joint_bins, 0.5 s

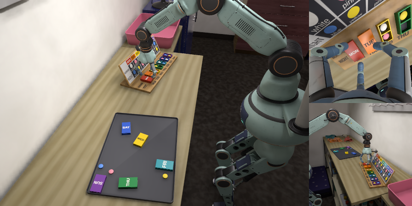R joints 10 45 74 -7 53 156, 575 -137 58, -4 -12 -99, -95 -31 7, 66, tips 0 -41 144, 36 21 144, -35 20 142. Torso joints 272. Base. Camera 305 907 741, 17 -75 -64, -98 -22 0

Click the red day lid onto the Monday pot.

127 130 130 125 123 130 88 128 130 125 124 125 123 130 126 125 128 128 128 128
